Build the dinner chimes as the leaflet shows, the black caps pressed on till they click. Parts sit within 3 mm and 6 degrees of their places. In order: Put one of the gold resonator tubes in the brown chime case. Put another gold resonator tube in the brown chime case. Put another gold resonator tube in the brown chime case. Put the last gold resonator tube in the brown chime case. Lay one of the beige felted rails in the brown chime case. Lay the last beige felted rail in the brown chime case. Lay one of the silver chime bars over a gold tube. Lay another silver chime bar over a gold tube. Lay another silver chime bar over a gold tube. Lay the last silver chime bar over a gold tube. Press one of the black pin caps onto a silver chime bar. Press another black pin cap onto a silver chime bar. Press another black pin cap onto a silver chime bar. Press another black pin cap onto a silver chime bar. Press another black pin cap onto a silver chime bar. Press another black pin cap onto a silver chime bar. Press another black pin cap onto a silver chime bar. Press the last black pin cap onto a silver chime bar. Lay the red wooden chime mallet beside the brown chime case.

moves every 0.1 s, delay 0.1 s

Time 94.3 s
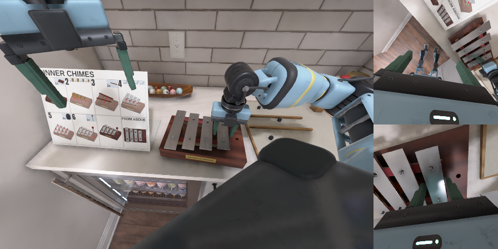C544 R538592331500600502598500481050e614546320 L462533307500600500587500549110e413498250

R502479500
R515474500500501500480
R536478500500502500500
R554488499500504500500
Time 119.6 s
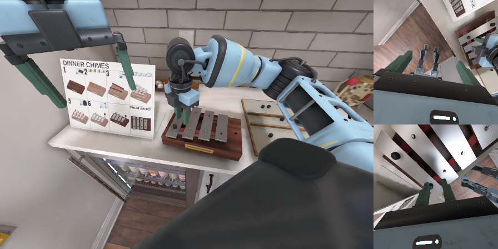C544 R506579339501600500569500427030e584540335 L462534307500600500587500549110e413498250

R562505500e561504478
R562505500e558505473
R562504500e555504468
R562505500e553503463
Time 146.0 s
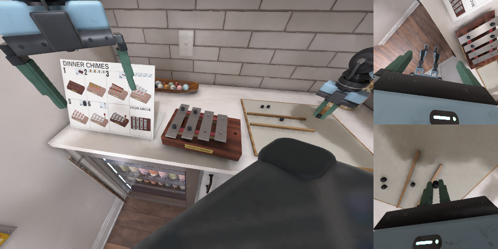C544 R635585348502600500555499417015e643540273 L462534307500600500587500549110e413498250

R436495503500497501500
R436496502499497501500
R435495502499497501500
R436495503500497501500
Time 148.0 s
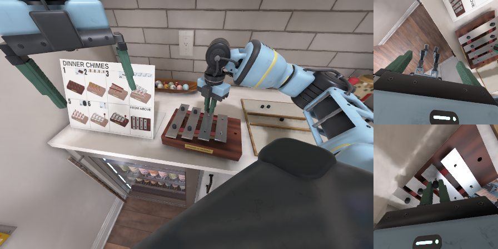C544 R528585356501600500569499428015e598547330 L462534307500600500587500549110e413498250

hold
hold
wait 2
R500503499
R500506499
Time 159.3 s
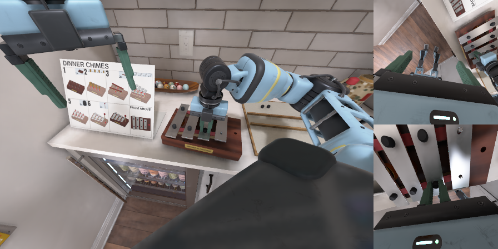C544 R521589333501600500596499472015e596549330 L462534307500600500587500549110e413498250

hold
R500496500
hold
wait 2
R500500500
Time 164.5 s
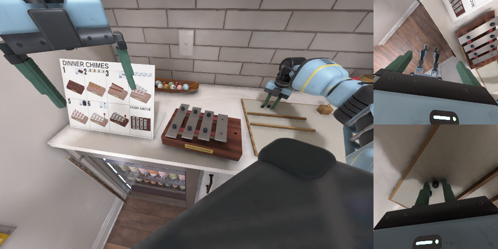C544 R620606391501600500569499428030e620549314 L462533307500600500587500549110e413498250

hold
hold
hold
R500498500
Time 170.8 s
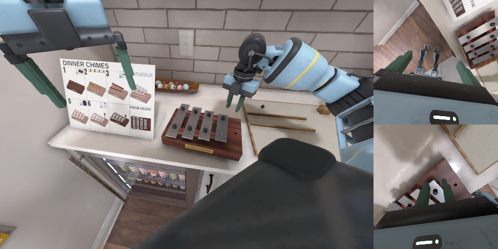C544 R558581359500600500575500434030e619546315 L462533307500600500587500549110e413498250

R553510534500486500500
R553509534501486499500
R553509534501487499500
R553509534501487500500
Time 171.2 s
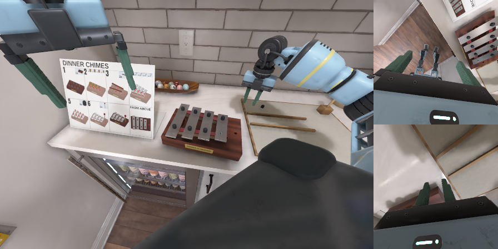C544 R582585374500600499587499451030e623546311 L462533307500600500587500549110e413498250

R553510534501486500500
R549510532501487499500
R539509526501491499500
R528510519501495499500e492499508
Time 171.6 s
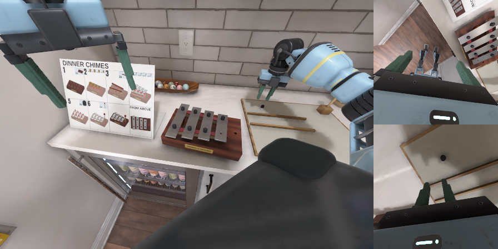C544 R605590387500600499595500469030e621547314 L462533307500600500587500549110e413498250

R517514512
R507514506501499500500
R502509502
hold
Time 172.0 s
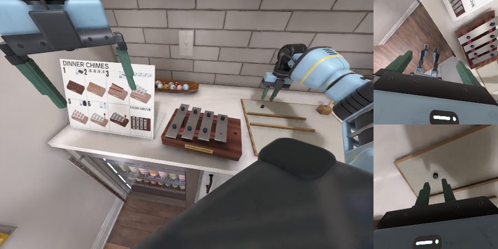C544 R611595391500600500596500472030e619548315 L462534307500600500587500549110e413498250

hold
hold
hold
R500509501499500499500
R500518501
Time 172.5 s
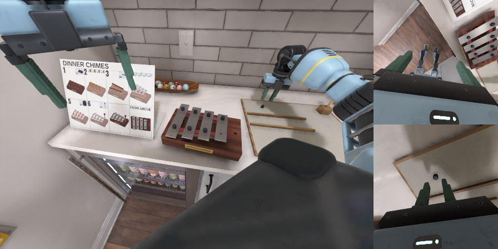C544 R611597391501600500596499472030e619548315 L462534307500600500587500549110e413498250

R499520501
R500517500
R500515500
R500512500
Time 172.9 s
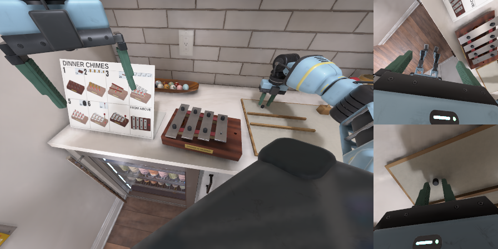C544 R611605392501600499596499472030e619550315 L462534307500600500587500549110e413498250

R500507500
R500502500
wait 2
R500500500500500500478
hold
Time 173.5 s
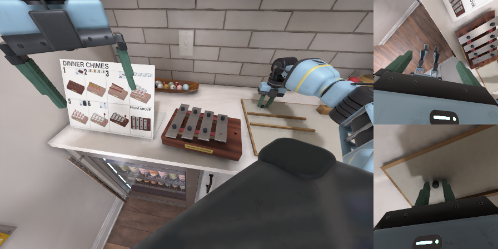C544 R611606392501600499596499472030e619550315 L462534307500600500587500549110e413498250

hold
hold
R500494500
R500482500
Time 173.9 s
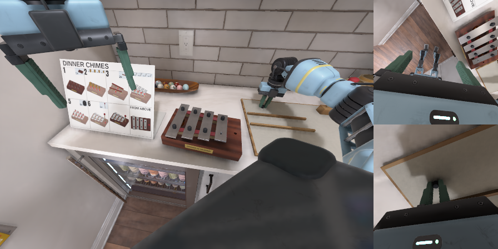C544 R611606391501600499596499472015e619550315 L462534307500600500587500549110e413498250

R496468496
R488459489
R477463480
R465478470
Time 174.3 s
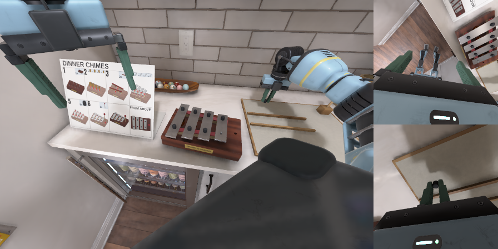C544 R607592388501600500596499472015e622547313 L462534307500600500587500549110e413498250

R458489463
R455493460
R454493460
R454494461
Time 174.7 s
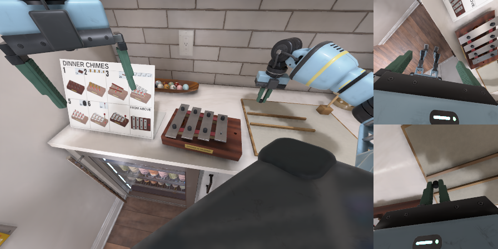C544 R589586373502600501596499472015e626545307 L462534307500600500587500549110e413498250

R454494461
R454494461
R455494461
R454493461e488499514
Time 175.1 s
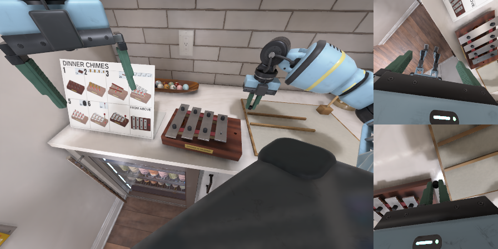C544 R568583357501600500596499472015e625546309 L462534307500600500587500549110e413498250

R454493461
R455493461
R459494465
R466496471
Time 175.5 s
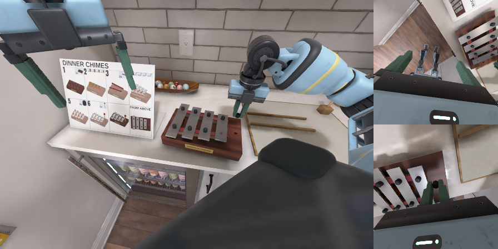C544 R549579340501600501596499472015e617545317 L462533307500600500587500549110e413498250

R474500478
R480505483
R486510488
R493514494
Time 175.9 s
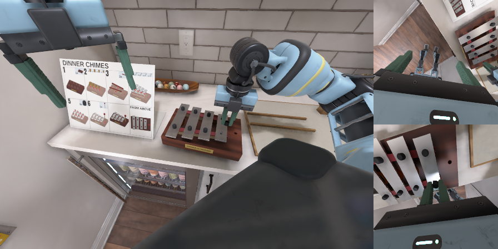C544 R538580331501600500596499472015e610547322 L462533307500600500587500549110e413498250

R497513498
hold
hold
hold
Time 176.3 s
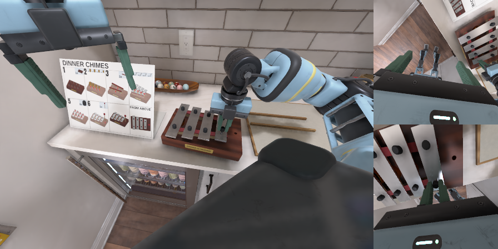C544 R536584330501600500596499472015e610548322 L462533307500600500587500549110e413498250

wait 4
R500503500
R500506500
R500507500
R500506500
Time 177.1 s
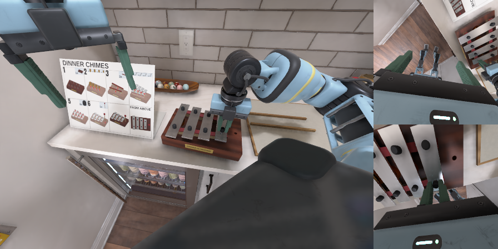C544 R536586330501600500596499472015e611549322 L462533307500600500587500549110e413498250

R500506500
R500507500
R500508500
R500508500
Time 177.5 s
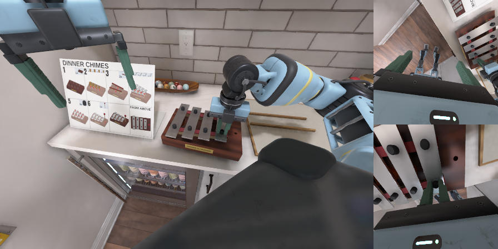C544 R536588330500600500596500472015e611549322 L462533307500600500587500549110e413498250

hold
hold
R500501500
R500497500
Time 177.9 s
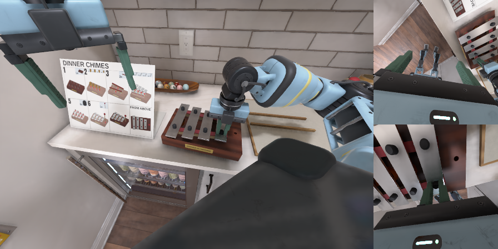C544 R536589330500600500596500472015e611550322 L462533307500600500587500549110e413498250

R500496500
hold
hold
hold
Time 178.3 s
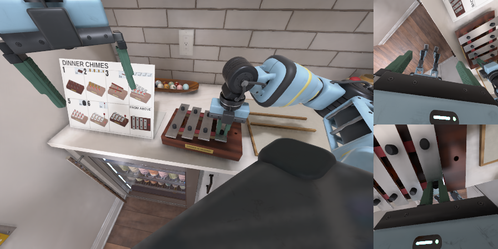C544 R536589330501600500596499472015e611550322 L462533306500600500587500549110e413498249

hold
R500498500
R500500500500500500510
hold
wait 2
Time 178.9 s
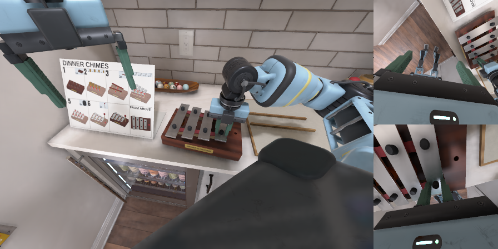C544 R536589330500600500596500472025e611550322 L462533307500600500587500549110e413498250

R500498500e500496500
R501488500
R506477502500500500509
R523474507501500499500
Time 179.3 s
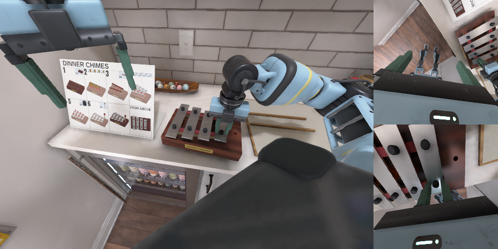C544 R536586331500600500596500472025e611548322 L462534307500600500587500549110e413498250

R542477512503501499500
R553486516505502498500
R558493518507503497500
R559495519508503496500
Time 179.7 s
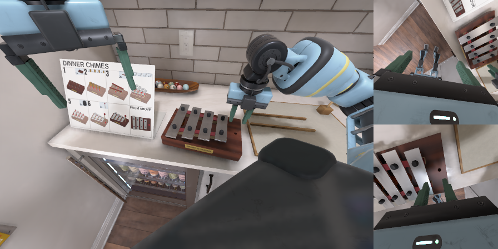C544 R555577336503600506595499470034e626544307 L462534307500600500587500549110e413498250

R559494519509503496500
R559494519509503496500e527494456
R560495519508504496500e522497458
R559495520508504497500e517497461
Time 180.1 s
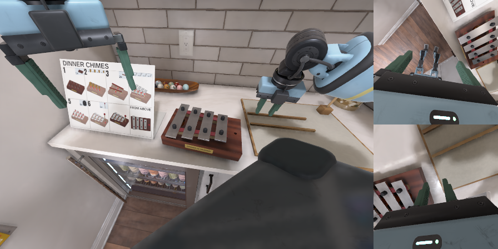C544 R582574344509598518594498465034e638540287 L462534307500600500587500549110e413498250

R559494520509503496500e514497463
R559494519509503496500e511497466
R559494519509503496500e508498471
R559494520508503496500e506499476
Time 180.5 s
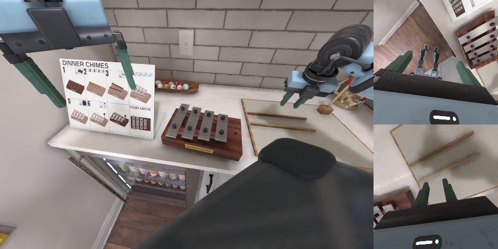C544 R609572352515594529592497460034e643539272 L462533307500600500587500549110e413498250

R559494520508503497500e504500481
R559494520509504497500e503500484
R559494520509504496500e502501488
R559494520509503496500e501502493
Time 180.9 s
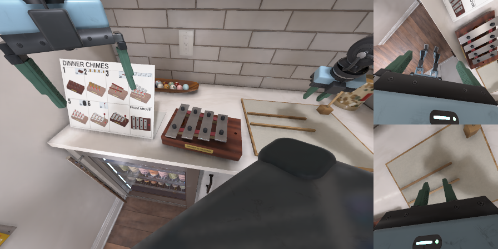C544 R636570360522589539589498455034e644539265 L462533307500600500587500549110e413498250

R559493520509503496500e501504496
R559493520509504496500e500502502
R558494521509504496500e499502506
R556494520509503497500e498503510
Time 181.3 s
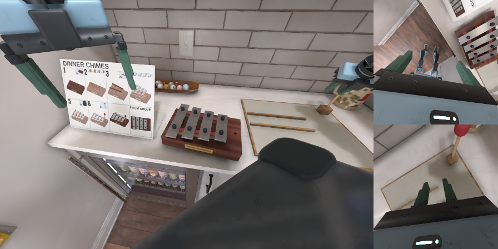C544 R663567367529582549587498451034e644541266 L462534307500600500587500549110e413498250

R551495518508502497500e498503513
R536503513505502498500e498503511
R519509508
R507507504
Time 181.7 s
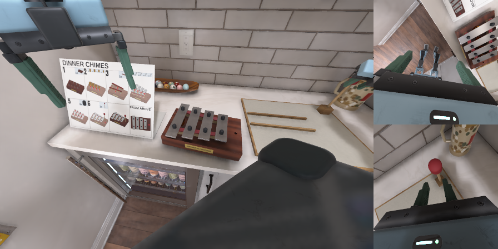C544 R682567372534577555585500448034e644541270 L462533306500600500587500549110e413498250

R500502502
hold
hold
hold
